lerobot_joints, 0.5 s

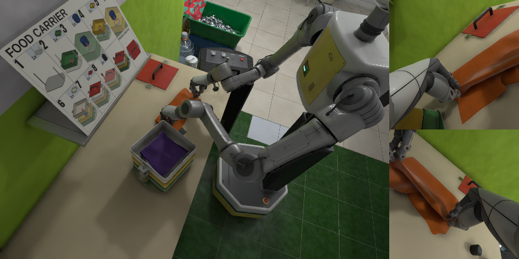R joints 9 18 -38 108 -11 -82 57, 544 -167 856, 0 0 -100, 97 -23 0, 0, tips 17 40 136, 26 52 135, 6 55 137, -11 51 132. L joints 38 26 -60 88 20 -56 44, 659 43 858, 0 0 -100, -90 43 0, 0, tips 16 -38 135, 24 -53 135, 6 -55 136, -11 -51 131. Torso joints 861. Base. Camera 612 706 1817, -7 -55 -83, -99 -8 14
{"right_j1.pos": 8.5, "right_j2.pos": 18.0, "right_j3.pos": -38.1, "right_j4.pos": 107.8, "right_j5.pos": -11.3, "right_j6.pos": -81.6, "right_j7.pos": 56.5, "right_grip.pos": 0, "right_thumb_x.pos": 16.6, "right_thumb_y.pos": 39.8, "right_thumb_z.pos": 135.9, "right_index_x.pos": 26.2, "right_index_y.pos": 52.3, "right_index_z.pos": 135.1, "right_middle_x.pos": 5.7, "right_middle_y.pos": 54.6, "right_middle_z.pos": 137.3, "right_ring_x.pos": -11.0, "right_ring_y.pos": 51.1, "right_ring_z.pos": 131.7, "left_j1.pos": 38.1, "left_j2.pos": 25.7, "left_j3.pos": -60.2, "left_j4.pos": 88.4, "left_j5.pos": 20.5, "left_j6.pos": -56.3, "left_j7.pos": 44.1, "left_grip.pos": 0, "left_thumb_x.pos": 16.5, "left_thumb_y.pos": -38.4, "left_thumb_z.pos": 135.0, "left_index_x.pos": 23.8, "left_index_y.pos": -53.1, "left_index_z.pos": 135.2, "left_middle_x.pos": 5.9, "left_middle_y.pos": -54.6, "left_middle_z.pos": 136.2, "left_ring_x.pos": -11.2, "left_ring_y.pos": -51.0, "left_ring_z.pos": 131.4, "t1.pos": 861.4, "forward.pos": 0.0, "left.pos": 0.0, "turn_left.pos": 0.0}

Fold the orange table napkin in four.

{"right_j1.pos": 7.9, "right_j2.pos": 17.8, "right_j3.pos": -38.5, "right_j4.pos": 108.7, "right_j5.pos": -11.9, "right_j6.pos": -82.1, "right_j7.pos": 56.5, "right_grip.pos": 15, "right_thumb_x.pos": 15.6, "right_thumb_y.pos": 33.2, "right_thumb_z.pos": 134.0, "right_index_x.pos": 25.5, "right_index_y.pos": 67.5, "right_index_z.pos": 135.8, "right_middle_x.pos": 6.9, "right_middle_y.pos": 69.6, "right_middle_z.pos": 136.2, "right_ring_x.pos": -11.0, "right_ring_y.pos": 67.6, "right_ring_z.pos": 131.6, "left_j1.pos": 37.3, "left_j2.pos": 26.4, "left_j3.pos": -60.1, "left_j4.pos": 89.9, "left_j5.pos": 20.0, "left_j6.pos": -56.8, "left_j7.pos": 44.3, "left_grip.pos": 17, "left_thumb_x.pos": 15.5, "left_thumb_y.pos": -32.9, "left_thumb_z.pos": 134.3, "left_index_x.pos": 25.1, "left_index_y.pos": -69.5, "left_index_z.pos": 136.1, "left_middle_x.pos": 6.5, "left_middle_y.pos": -68.7, "left_middle_z.pos": 135.4, "left_ring_x.pos": -11.2, "left_ring_y.pos": -69.4, "left_ring_z.pos": 132.4, "t1.pos": 861.4, "forward.pos": 0.0, "left.pos": 0.2, "turn_left.pos": 0.0}
